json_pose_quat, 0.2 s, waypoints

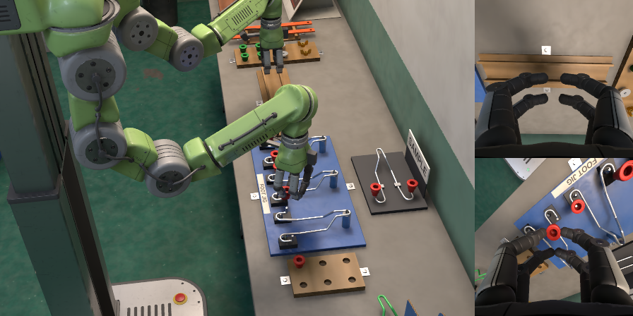R 469 -116 118, -1 -1 -100, 58 81 -1, 19, tips 18 -17 146, 18 17 146, -18 8 142, -18 -6 142. L 498 429 108, 0 0 -100, 1 100 0, 16, tips 19 16 130, 18 -16 131, -18 -16 131, -18 16 131. Base. Camera 261 -1222 1179, 5 76 -65, 99 -11 -4
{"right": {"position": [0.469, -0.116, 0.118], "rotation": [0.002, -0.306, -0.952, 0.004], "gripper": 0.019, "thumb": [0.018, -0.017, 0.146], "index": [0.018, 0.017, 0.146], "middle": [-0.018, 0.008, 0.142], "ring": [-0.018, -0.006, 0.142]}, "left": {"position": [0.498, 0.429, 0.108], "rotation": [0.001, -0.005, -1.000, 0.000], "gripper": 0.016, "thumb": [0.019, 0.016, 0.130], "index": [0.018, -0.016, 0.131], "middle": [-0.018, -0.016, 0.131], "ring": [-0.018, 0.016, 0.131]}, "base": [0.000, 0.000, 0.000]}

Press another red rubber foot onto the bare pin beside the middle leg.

{"right": {"position": [0.469, -0.108, 0.105], "rotation": [0.002, -0.305, -0.952, 0.000], "gripper": 0.004, "thumb": [0.018, -0.010, 0.143], "index": [0.018, 0.006, 0.142], "middle": [-0.018, 0.007, 0.142], "ring": [-0.018, -0.005, 0.142]}, "left": {"thumb": [0.019, 0.017, 0.130]}}
